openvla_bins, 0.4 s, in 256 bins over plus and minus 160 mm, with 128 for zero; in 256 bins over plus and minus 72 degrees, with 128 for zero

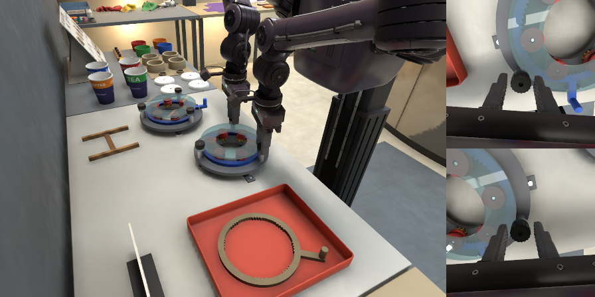R 32 -101 878, -1 81 59, -28 -57 77, 36. L 107 -9 753, -1 81 59, -16 -58 80, 37. Base. Camera 519, 1 -81 -59

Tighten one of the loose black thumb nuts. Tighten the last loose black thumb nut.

128 128 128 128 128 128 21 128 128 129 128 128 128 20 128 128 128
